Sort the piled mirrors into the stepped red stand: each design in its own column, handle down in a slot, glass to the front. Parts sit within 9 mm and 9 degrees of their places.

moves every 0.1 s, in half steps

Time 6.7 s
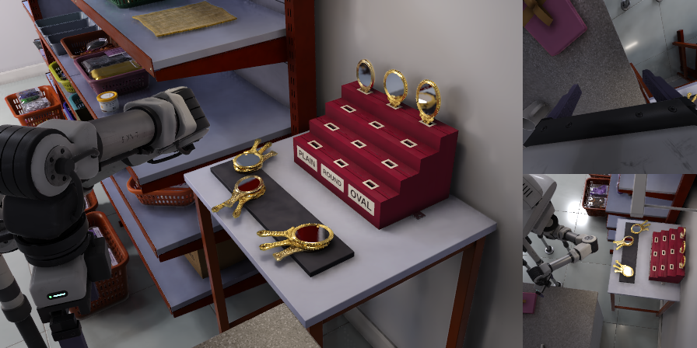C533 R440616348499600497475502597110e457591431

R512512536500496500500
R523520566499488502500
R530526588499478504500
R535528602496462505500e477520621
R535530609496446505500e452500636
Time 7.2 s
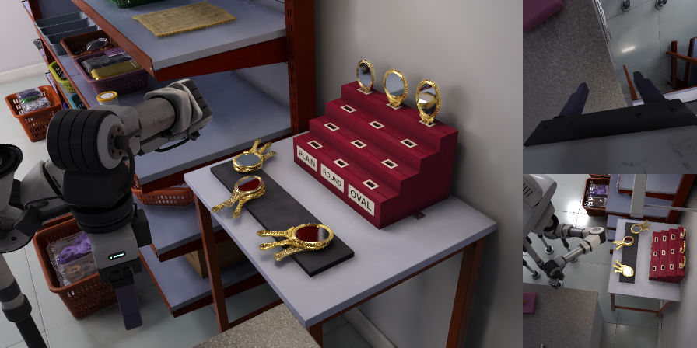C533 R447622368497600495456504590081e456596451

R531530607497432508500e441498634
R529530602497424509500
R529528596497418514500
R527526595497416514500
R526524592499416515500
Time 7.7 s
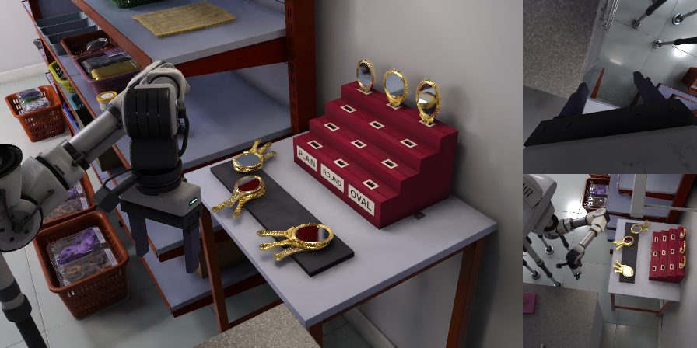C533 R454629394494599488408499539081e440599482

R523526594499416515500
R523526594500416517500
R521526593499418519500
R521524593501418520500
R521524595503418520500
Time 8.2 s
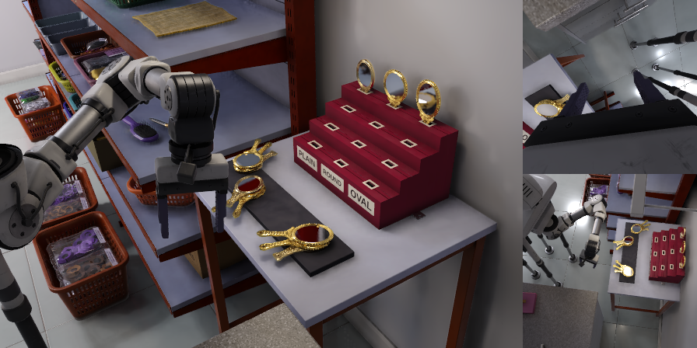C533 R460636418489598481407483466081e419601500

R521524595503418522500
R519524594503418522500e431504532
R516524595504418523500e437506526
R516524595506420525500
R514524595507420528500
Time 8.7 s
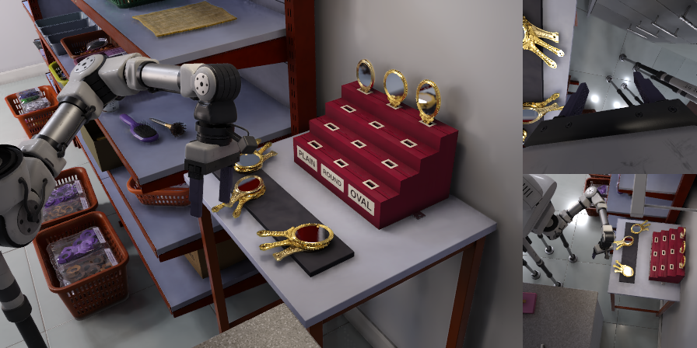C533 R464642440485595474452470417081e402602508

R514524595507420528500
R512524596507420528500
R511524598509420529500
R511524598510422531500
R511524598510424531500
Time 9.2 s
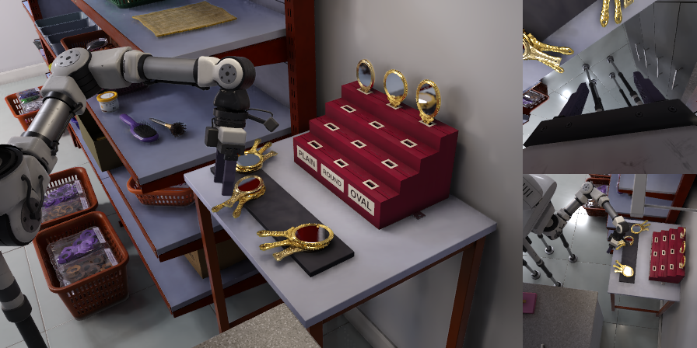C533 R467648467480592467534475409081e392598509

R510526600510426531500
R511528604510428531500
R511530609511436529500
R512534613509446527500
R511538609508462520500
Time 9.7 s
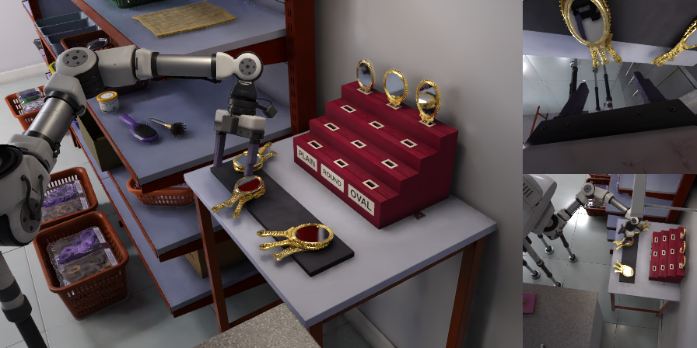C533 R470656495477589461582496443081e394598509

R511538598504476512500
R508536571502490505500
R505532544
R504520518
hold
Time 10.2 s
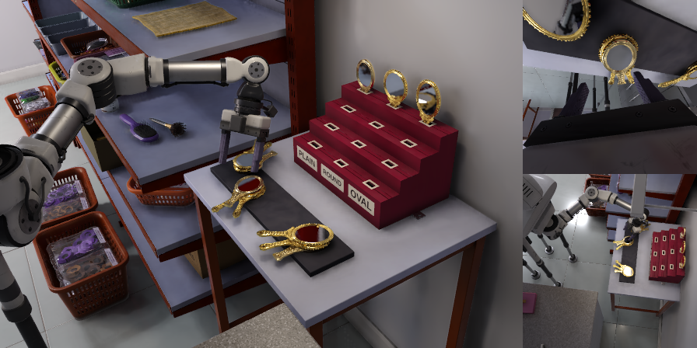C533 R472663509477589460586500449081e399604510

hold
hold
R500500500
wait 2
R510512491
R519528483500502500500
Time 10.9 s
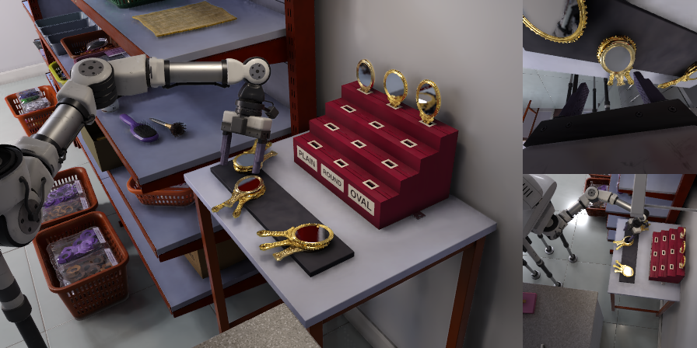C533 R473665508477589461586500449081e399605510

R522542480502504501500
R521546484503504499500
R512540490
R503528497
R500514500
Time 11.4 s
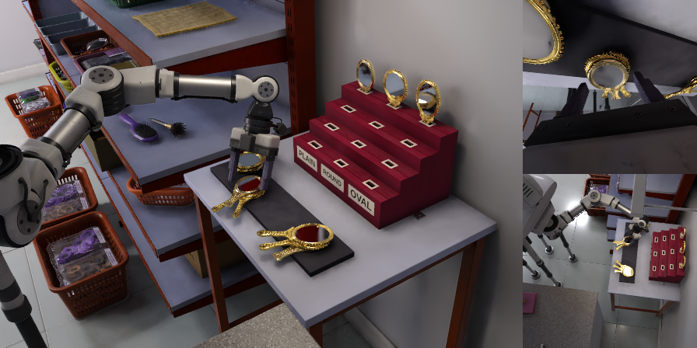C533 R476674505476589462585500447081e403609510

hold
hold
R500500500500500500492
hold
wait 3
R500500500500500500492
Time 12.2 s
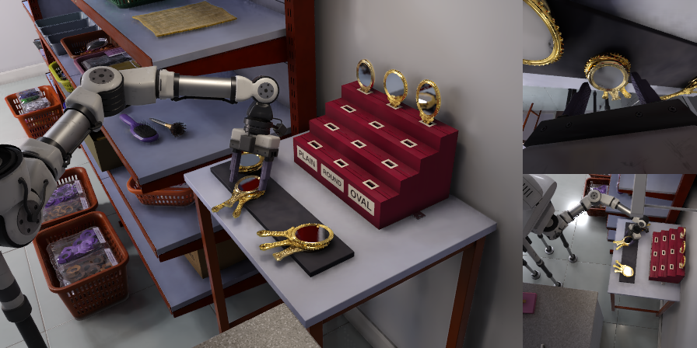C533 R476674505476590462585500447067e403610510

hold
R500500500500500500492
hold
R500500500500500500492
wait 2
R500482500
R503462503
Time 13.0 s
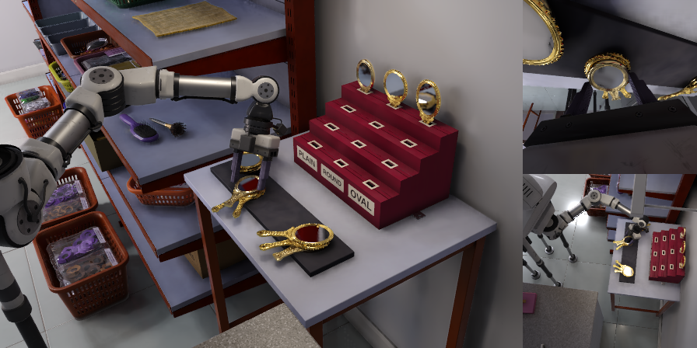C533 R476673505476589462585500447066e403609510

R516434510503502491500
R530418517509504482500
R542412526519508466500
R548420530527510455500
R552428534532512448500e449472505
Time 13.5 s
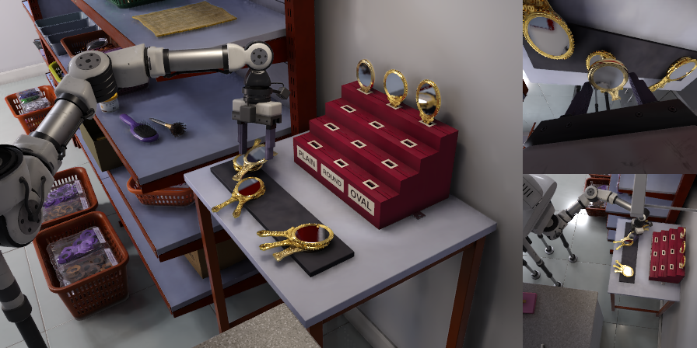C533 R484654510495597475581489442066e399599508

R555434535536514447500e450490509
R557438536538514448500e453506513
R557438536539514451500e459502508
R559440536541514451500e464496504
R561440537545512453500
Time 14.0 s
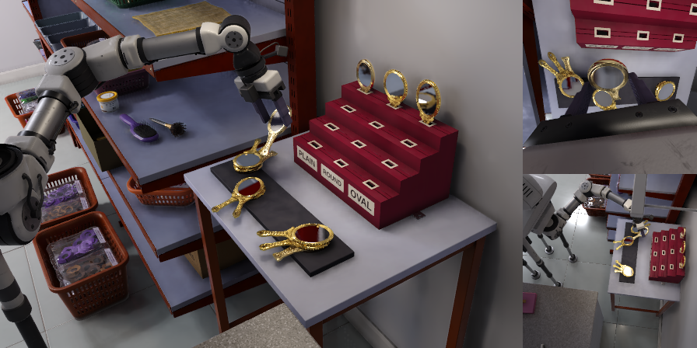C533 R499638519538592506565479427066e388597510

R562444540549512454500e475506506
R564446540550510456500e486522510
R565452543549508458500
R572454543549506458500
R584458550545504465500
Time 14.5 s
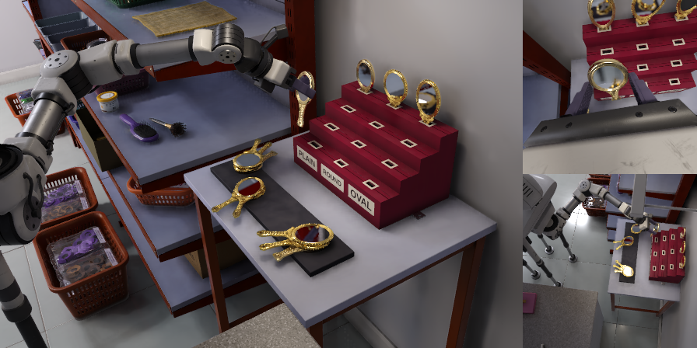C533 R515624530570562537552492415066e385600511

R597466555535502474500
R601484560523500485500
R595502556
R572512543
R547516530
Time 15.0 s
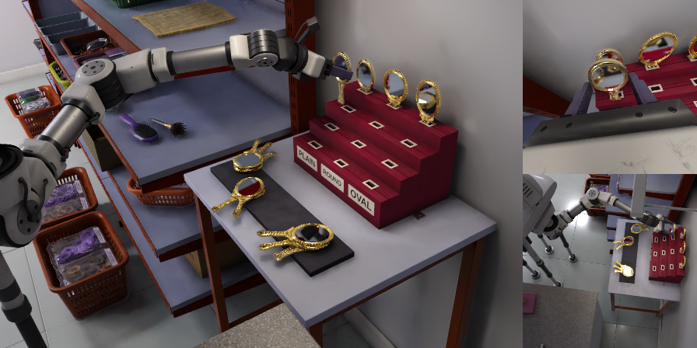C533 R538620544577546545550500414066e405605508

R524512515
R509508505
hold
hold
hold
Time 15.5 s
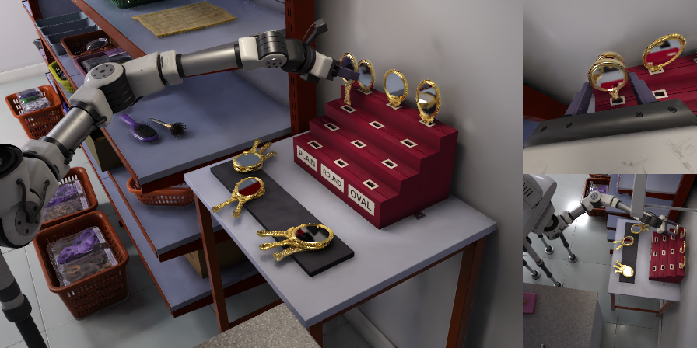C533 R541622545577545545551500414066e408607507

R500512500500502500500
R500522500
R500528500
R500526500
R500526500
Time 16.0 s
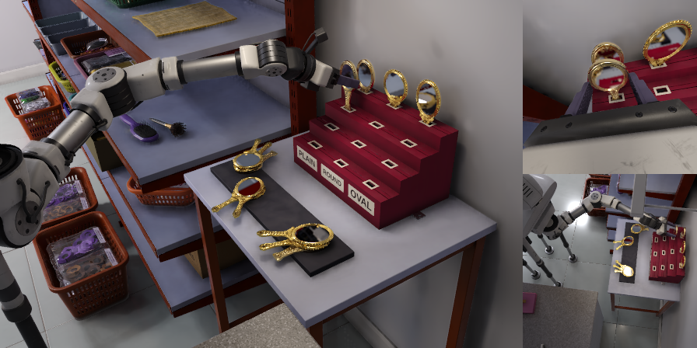C533 R542628546577546545550500413066e408610508

R500528500
R500530500
R500532500
R500532500e495510502
R498528499
